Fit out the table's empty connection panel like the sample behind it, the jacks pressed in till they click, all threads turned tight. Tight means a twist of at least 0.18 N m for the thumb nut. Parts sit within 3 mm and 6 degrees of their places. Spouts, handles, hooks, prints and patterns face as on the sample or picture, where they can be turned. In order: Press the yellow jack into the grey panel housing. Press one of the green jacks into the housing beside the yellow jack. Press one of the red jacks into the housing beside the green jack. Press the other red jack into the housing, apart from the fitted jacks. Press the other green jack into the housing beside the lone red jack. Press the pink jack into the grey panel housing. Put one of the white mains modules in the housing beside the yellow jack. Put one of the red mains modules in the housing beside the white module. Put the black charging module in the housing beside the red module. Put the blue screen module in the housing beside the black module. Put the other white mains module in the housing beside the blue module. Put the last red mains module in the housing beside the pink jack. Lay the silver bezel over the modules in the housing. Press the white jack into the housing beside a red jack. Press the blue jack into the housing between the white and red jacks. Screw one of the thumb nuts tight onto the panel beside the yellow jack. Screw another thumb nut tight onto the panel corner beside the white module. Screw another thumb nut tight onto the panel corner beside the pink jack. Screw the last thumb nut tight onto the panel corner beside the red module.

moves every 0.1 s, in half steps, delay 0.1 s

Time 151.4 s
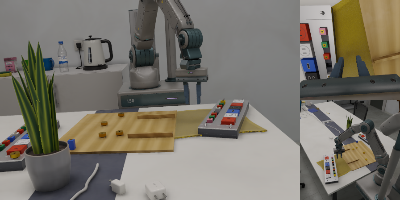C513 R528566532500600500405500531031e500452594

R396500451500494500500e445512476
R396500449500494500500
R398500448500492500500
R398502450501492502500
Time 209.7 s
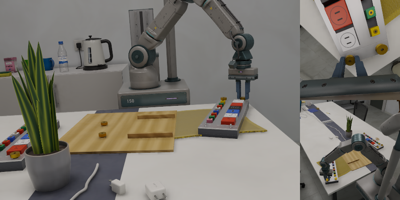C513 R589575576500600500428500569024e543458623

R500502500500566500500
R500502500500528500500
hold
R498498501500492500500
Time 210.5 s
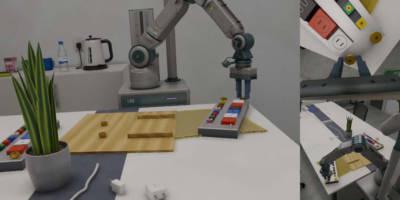C513 R589574576500600500444500583034e544457625

R500498500500392500500
R500498500500392500500
R500500500500390500500
R500500500500390500500
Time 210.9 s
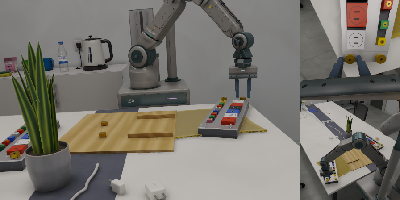C513 R589574576500600499402500521034e539456619

R500500500502390499500
R500500500500392500500
R500500500500392500500
R501500502500390500500
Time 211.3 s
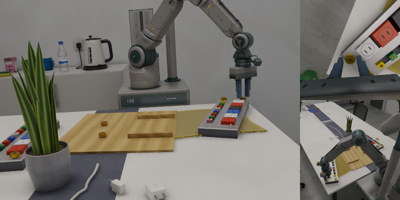C513 R589574576500600500416500446034e535456612

R500500500500390500500
R500500500500392500500e485504475
R498500501500392500500
R501500502500390500500
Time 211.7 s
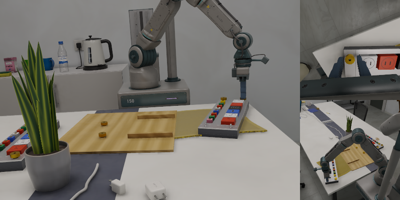C513 R589574576500600500477500403034e531456606

R498500501500390500500
R500500500500390500500
R498500501500392500500
R500500500500392500500
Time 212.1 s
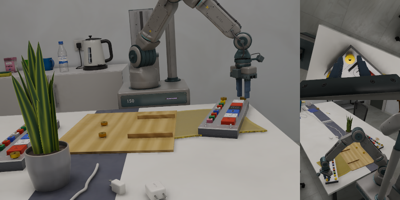C513 R589574576500600500552500414034e527458600

R500500500500390500500
R500502500500390500500
R500506500500392500500
R498510501500398500466
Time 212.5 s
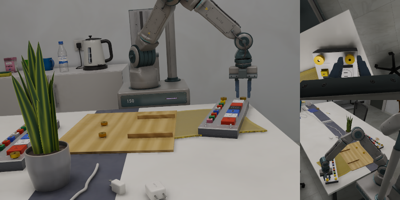C513 R589574576500600500597500475034e523461593

R500510500500434500500
R500506500500472500500
R500504500
R500504500499508498500
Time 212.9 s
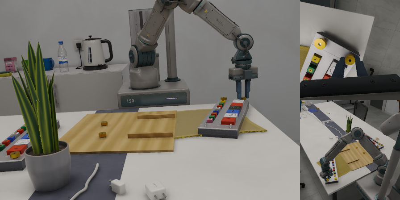C513 R589575576499600500597501523025e521463589

R500504500500546500500
R500506500500584500500
R500506500500606500500
R500506500500612500500
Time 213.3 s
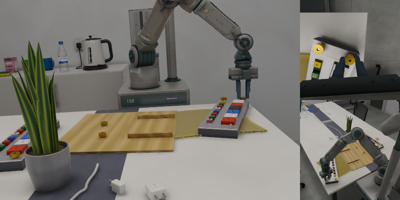C513 R589575576499600500600501496025e522462591

R500506500500614500500
R500506500500614500500
R500506500500614500500
R500506500500612500500
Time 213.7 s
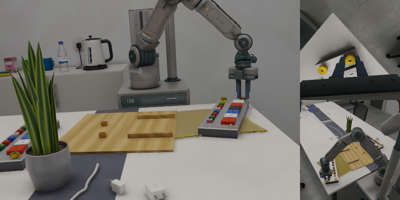C513 R589575576500600500569500428025e526459598

R500506500500612500500
R500506500500614500500
R500506500500614500500
R500506500500614500500
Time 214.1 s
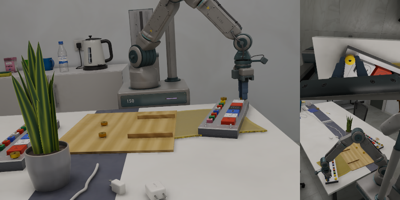C513 R589575576500600500499500400025e530457604

R500506500500614500500
R500506500500612500500
R500506500500612500500
R500506500500614500500e529502537
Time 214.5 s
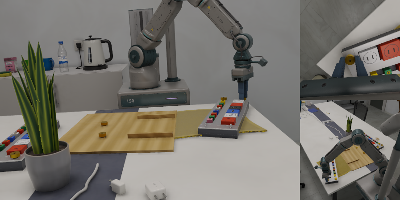C513 R589575576500600500430500429025e534457610

R500506500500614500500
R500506500500614500500
R500506500500612500500
R500506500500612500500
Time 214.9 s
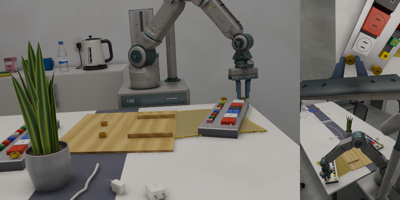C513 R589575576500600500400500498025e539457617

R500506500500614500500
R500506500500614500500
R500506500500614500500
R500506500500606500510
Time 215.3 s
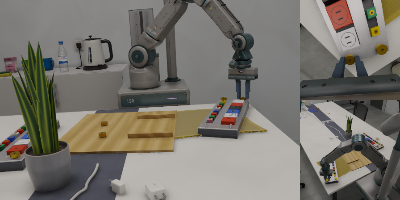C513 R589575576500600500427500568025e543457623

R500504500500570500509
R500504500500530500500
hold
hold
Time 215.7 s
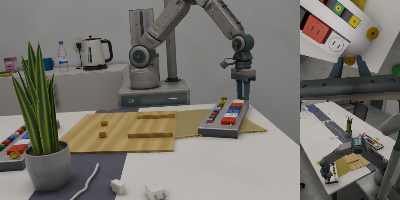C513 R589576576500600500468500595034e547459627

hold
R500492500500458500500
R500486500500416500500
R499488498500392500500
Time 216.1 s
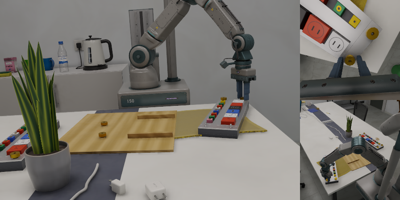C513 R589575576500600500460500592034e546458627

R499494498500390500500
R500500500500390500500
R500500500500392500500
R500500500500392500500
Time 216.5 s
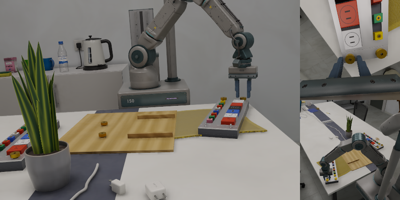C513 R589574576500600500408500538034e541456621

R500500500500390500500
R500500500500390500500
R500500500500392500500
R500500500500392500500
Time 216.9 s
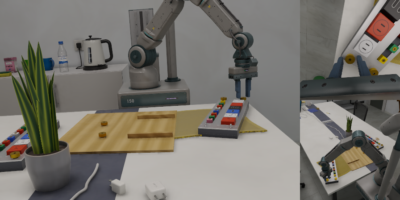C513 R589574576500600500407500463034e536456614

R500500500501390502500
R500500500501390502500
R500500500500392500500
R498500501500392500500e483502476
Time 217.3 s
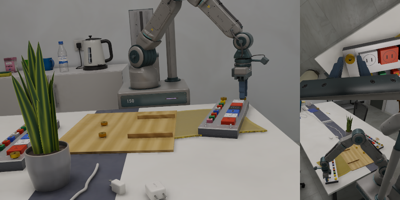C513 R589574576499600500459500409034e532456608

R498500501500390500500
R501500502500390500500
R500500500500392500500
R498500501500392500500
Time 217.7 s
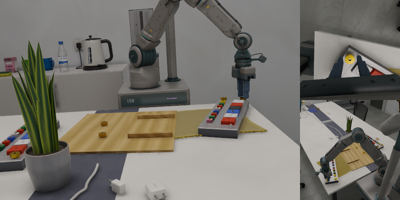C513 R589574576500600500534500406034e529457603

R500500500500390500500
R500500500500390500500
R500500500500390500500
R498508501500392500500
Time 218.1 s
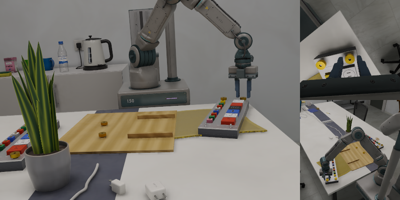C513 R589574576500600500590500457034e524459596

R498512501500398500466
R500512500500434500500
R500506500
R500506500500496500500
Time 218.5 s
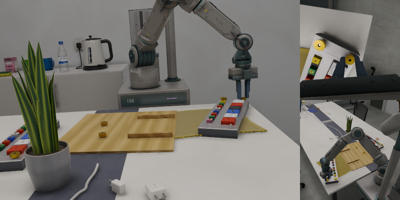C513 R589575576500600500598500521024e521463590

R500506500500508500500
R500506500500544500500
R500508500500584500500
R500508500500606500500
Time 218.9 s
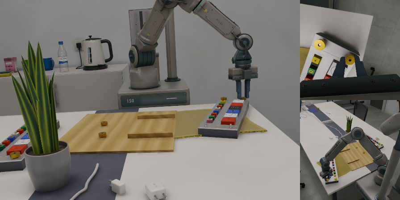C513 R589575576500600500599500513024e521462590

R500508500500612500500
R500508500500614500500
R500508500500614500500
R500508500500614500500
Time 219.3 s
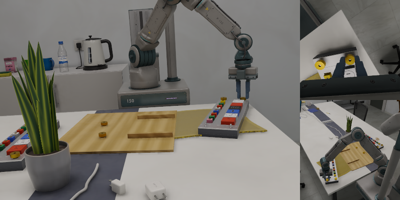C513 R589575576500600500582500442024e526459597

R500508500500612500500
R500508500500612500500
R500508500500614500500
R500508500500614500500e527496536
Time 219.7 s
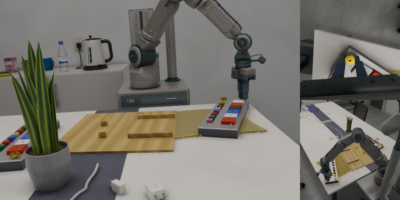C513 R589575576500600500519500402024e530458603

R500508500500614500500e527498536
R500508500500612500500e526498532
R500508500500612500500e525500530
R500508500500614500500
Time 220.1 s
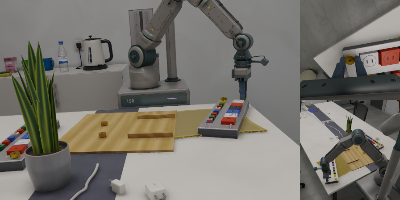C513 R589575576499600500445500417024e534457610

R500508500499614498500
R500508500499614498500
R500508500500612500500
R500508500500614500500
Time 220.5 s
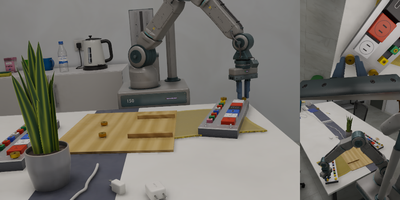C513 R589575576500600500402500479024e539457616

R500508500500614500500
R500508500500614500500
R500508500500612500500
R500508500498612501500
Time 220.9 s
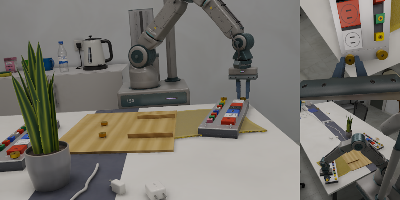C513 R589575576500600500415500553024e543457622

R500508500498606501510
R500508500500572500500
hold
hold
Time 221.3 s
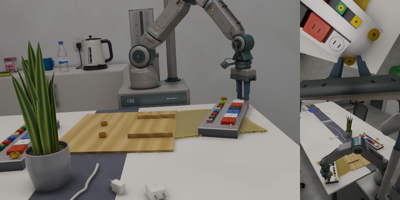C513 R589576576500600500467500594034e547459627

R500496500498494501500
R500490500498458501500
R500484500500418500500
R499486498500396500500
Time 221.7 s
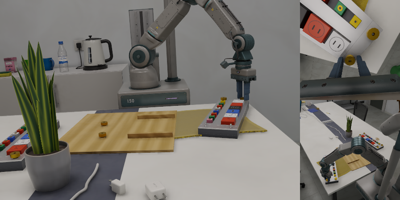C513 R589575576499600500459500591034e546459627

R499494498500390500500
R500500500500390500500
R500500500502390499500
R500500500500392500500
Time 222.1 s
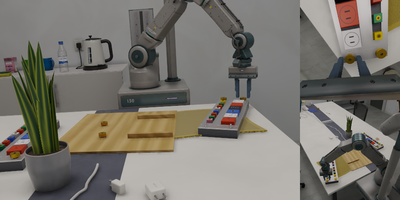C513 R589574576500600500408500538034e541456621

R500500500500392500500e483498476
R501500502500390500500
R500500500500390500500
R499500498500392500500
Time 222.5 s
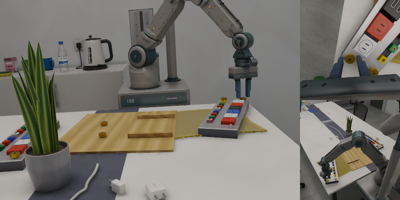C513 R589574576500600500407500463034e537456615

R500500500500392500500
R500500500500390500500
R500500500500390500500
R500500500500392500500
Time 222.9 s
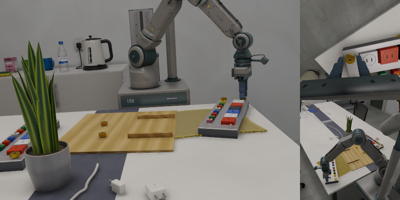C513 R589574576500600500459500409034e533456609

R500500500500392500500
R498500501500390500500
R498500501500390500500
R499500502501390502500
